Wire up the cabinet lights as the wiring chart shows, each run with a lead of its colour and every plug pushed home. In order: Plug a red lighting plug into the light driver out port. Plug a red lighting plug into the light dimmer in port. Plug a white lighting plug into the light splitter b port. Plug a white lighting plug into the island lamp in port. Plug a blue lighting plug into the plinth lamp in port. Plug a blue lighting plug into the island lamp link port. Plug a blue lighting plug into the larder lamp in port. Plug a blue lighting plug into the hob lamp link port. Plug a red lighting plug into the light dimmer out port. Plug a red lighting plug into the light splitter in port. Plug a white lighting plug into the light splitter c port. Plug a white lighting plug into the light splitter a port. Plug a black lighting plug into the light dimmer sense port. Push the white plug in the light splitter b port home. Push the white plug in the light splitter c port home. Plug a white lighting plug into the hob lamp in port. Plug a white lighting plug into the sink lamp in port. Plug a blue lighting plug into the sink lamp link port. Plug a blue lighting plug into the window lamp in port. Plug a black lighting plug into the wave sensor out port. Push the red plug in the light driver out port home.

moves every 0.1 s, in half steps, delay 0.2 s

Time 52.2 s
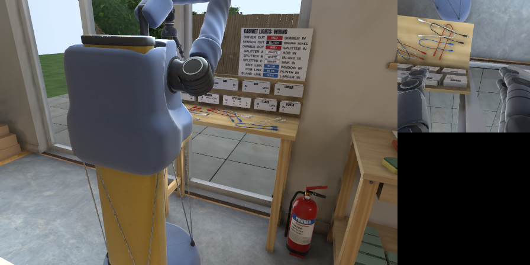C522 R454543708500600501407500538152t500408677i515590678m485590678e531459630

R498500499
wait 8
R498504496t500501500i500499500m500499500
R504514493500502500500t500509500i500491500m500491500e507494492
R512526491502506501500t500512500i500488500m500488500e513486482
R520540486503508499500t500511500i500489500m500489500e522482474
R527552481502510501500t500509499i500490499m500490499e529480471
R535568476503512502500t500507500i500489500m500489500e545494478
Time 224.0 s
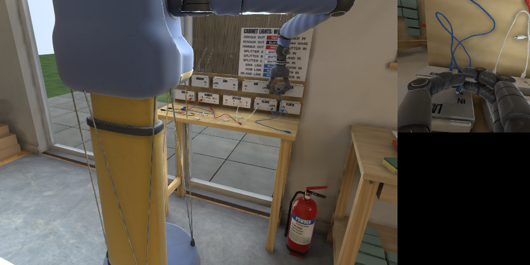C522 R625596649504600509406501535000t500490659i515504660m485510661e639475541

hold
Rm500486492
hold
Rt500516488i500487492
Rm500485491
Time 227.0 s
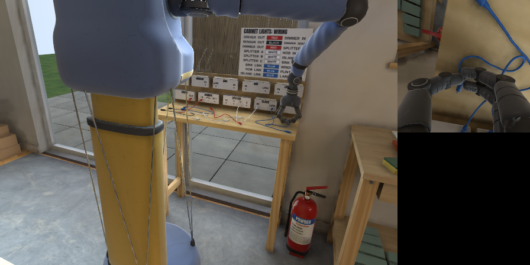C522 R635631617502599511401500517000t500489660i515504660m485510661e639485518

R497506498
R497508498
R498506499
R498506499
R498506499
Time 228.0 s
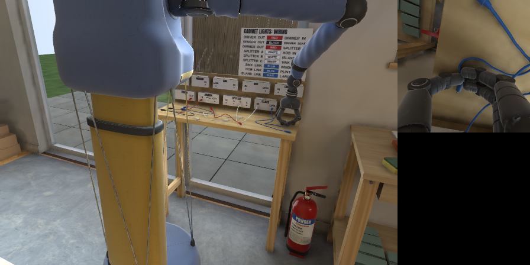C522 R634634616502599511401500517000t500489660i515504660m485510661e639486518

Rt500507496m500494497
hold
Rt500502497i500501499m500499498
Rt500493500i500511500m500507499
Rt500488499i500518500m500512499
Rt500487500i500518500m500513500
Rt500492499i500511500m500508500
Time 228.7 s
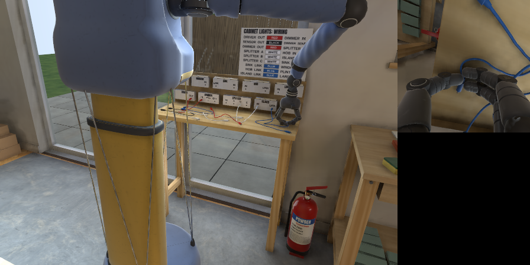C522 R634634616502599511401500517007t500484659i515512660m485515660e639486518

hold
hold
hold
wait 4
R497496498
R498490499
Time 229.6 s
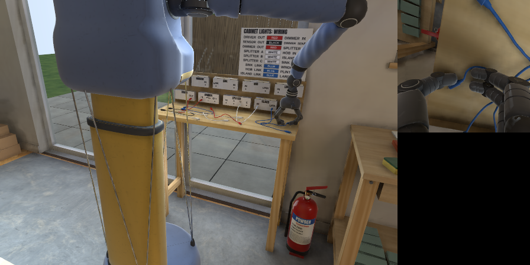C522 R634634616502599511401500517024t500476658i515523660m485522660e639486518

R498482499
R498478499
R497480498
R497482498
R498486499
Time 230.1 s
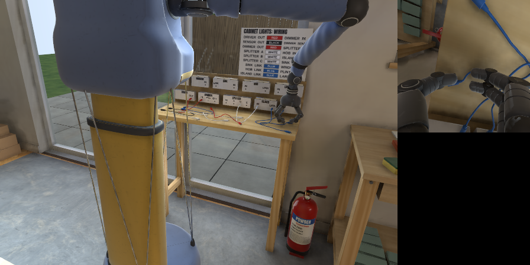C522 R634629616502599511401500517024t500476658i515523660m485522660e639485516

R498490499
R498496499
hold
hold
hold
R498486499t500503500i500499500m500499500
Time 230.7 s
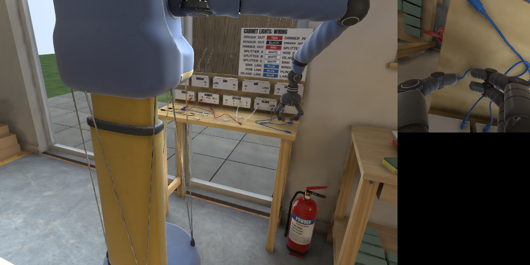C522 R634627616502599511401500517024t500476658i515523660m485522660e639484515

R497474501500502500500t500505499i500497499m500497499
R496476502500510500500t500503500i500499500m500499500
R495486504500522500500t500503499i500498499m500498499
R495494504498534499500t500499501i500499500m500500501
R495498504498542499500
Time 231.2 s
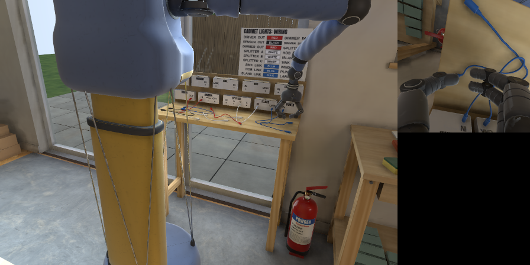C522 R634623617503599511404500528018t500480658i515521660m485521660e639483514

R495500504498550499500t500498501i500500501
R495500504500556500500e501498522
R494500506500558500500
R495498509500560500500
R494500506498558499500
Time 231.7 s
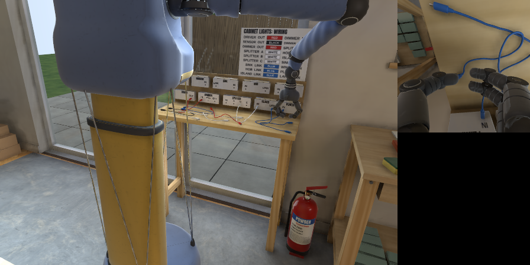C522 R634623618507599508428500570020t500478659i515521660m485521661e639483518

R495500504498554499500
R497500505500546500500
R497504501500538500500
R499514502500532500500
R501524505500528500500
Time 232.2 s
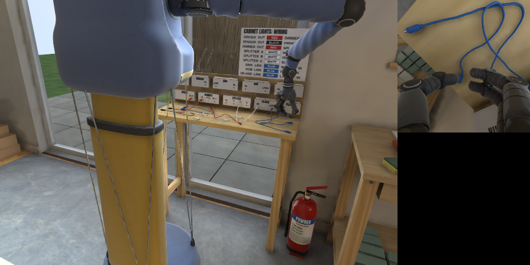C522 R633623619510599504465500594020t500478659i515521660m485521661e639485522

R504526505498522499500
R504524500498516499500e500504519
R502516501500510500500
R500510500501506498500
hold
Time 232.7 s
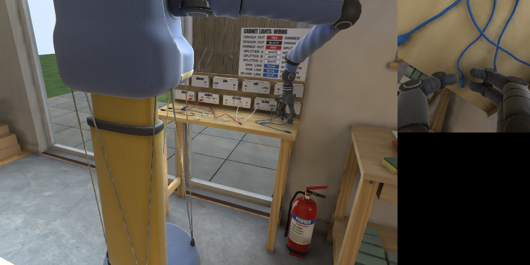C522 R635629621510599502481500598020t500478659i515521660m485521661e639487528

R498502499500500500500
hold
hold
hold
R500502496501498498500
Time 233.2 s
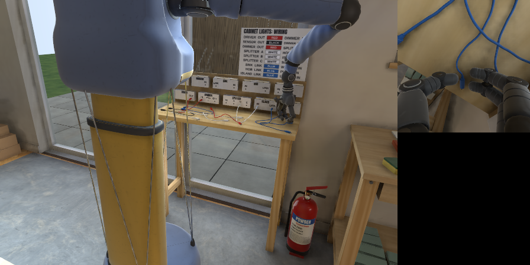C522 R635630621510599501481500598020t500478659i515521660m485521661e639488528

R503506495503494499500
R505508496
R506508501500498500500
R505508503
R503508502
R504506500
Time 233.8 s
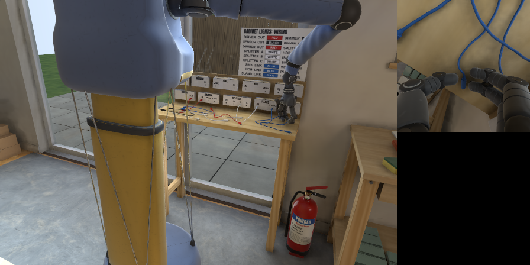C522 R637632620510599502478500598020t500478659i515521660m485521661e639488528

R504506500
R503506499
R503506499
R502504501
R502504501
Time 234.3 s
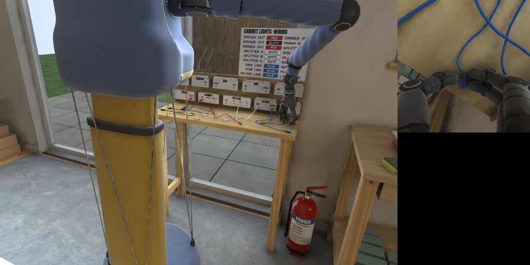C522 R638633621510599502478500598020t500478659i515521660m485521661e639489528

R503506499m500500499
R503506499
R497498498
R495498497
Ri500502501
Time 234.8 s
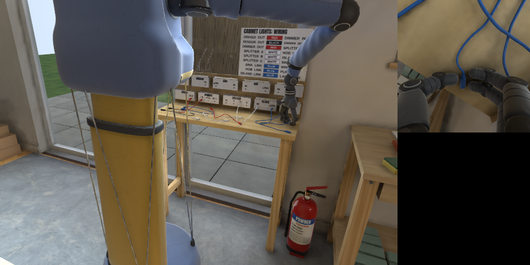C522 R639634621510599502478500598020t500478659i515520659m485521660e639489529

Ri500501500
hold
Ri500501501
Rt500505500i500496500m500495500
R496500500
R494500499i500495500
Rt500503500i500496500m500495500
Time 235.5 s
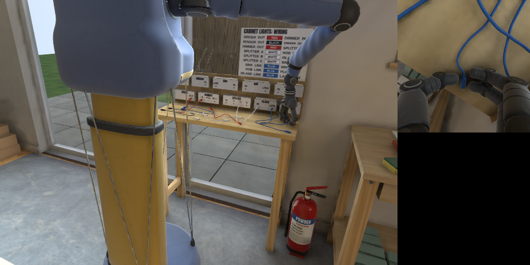C522 R639634621510599502478500598014t500481659i515518660m485518660e639489529

Rt500503500i500496500m500495500
R498500499t500503500i500496500
Rt500504500i500496500m500500501
R498502499t500499499i500496500m500501500
Rt500498500i500495501
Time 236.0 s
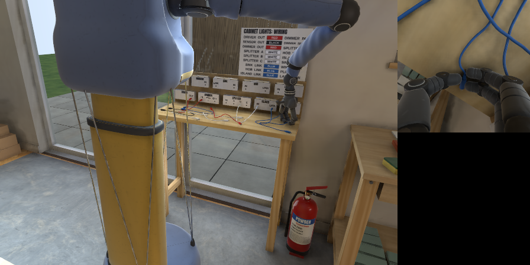C522 R638634621510599502478500598006t500485659i515513660m485513660e639489529

Ri500495500
Ri500495500
Ri500495500
Ri500495500
Rt500502499i500499500m500499500
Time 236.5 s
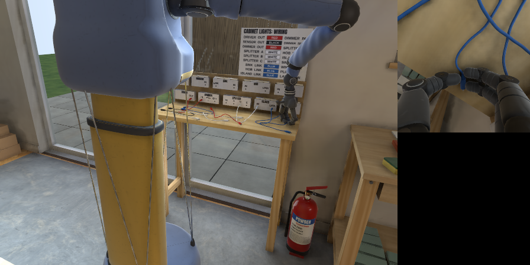C522 R638634621510599502478500598006t500482659i515508660m485514660e639489529

Rt500506497i500498498m500497498
Rt500509496i500496497m500494497
Rt500509496m500494497
hold
hold
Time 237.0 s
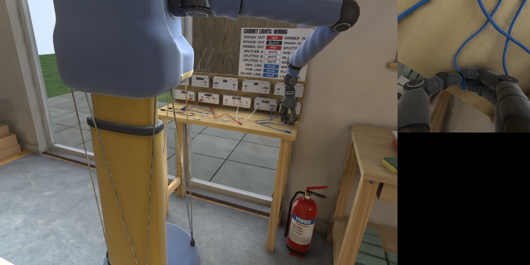C522 R638634621510599502478500598003t500485658i515507659m485514660e639489529

hold
Rm500493497
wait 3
R497494498t500509495i500493496m500492496
R497486498t500513492i500490494m500489494
R497472501t500512493i500490495
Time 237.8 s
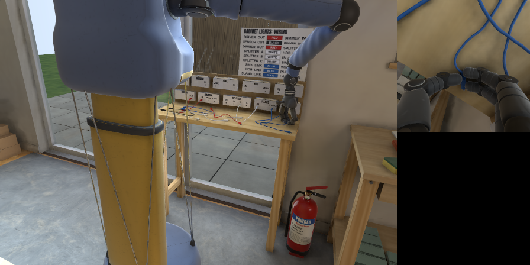C522 R638634621510599502478500598003t500485658i515507660m485513660e639489528

R492460505500498500500t500509495i500492496m500491496
R485448514501486498500
R474442524501470498500t500509495i500491495
R464434534501456498500
R454426543501446498500t500511494i500490495m500490495e502474508
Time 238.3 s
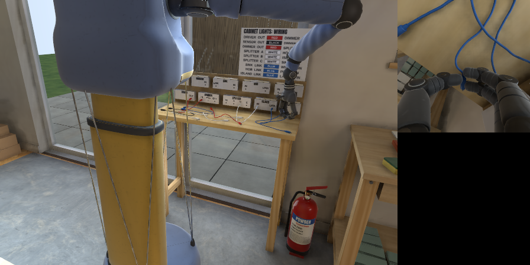C522 R636622624511599504468499595001t500486658i515508660m485513660e639486526

R449420547502442497500t500512493i500489494m500489494e501474514
R450420549502442497500t500513492i500488493m500488493e502472517
R457430549501444498500
R471442550501450498500i500488493
R488460548501464498500t500514492
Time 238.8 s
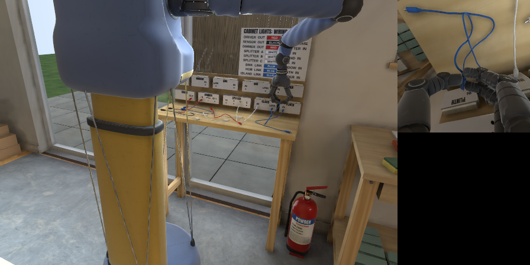C522 R623601637509599512422500563001t500486658i515507660m485513660e640479529

R501476545500476500500
R506490534500486500500t500512493i500489494m500489494
R506494522502492501500t500510495i500491495m500491495
R505496512
R503498506501498498500
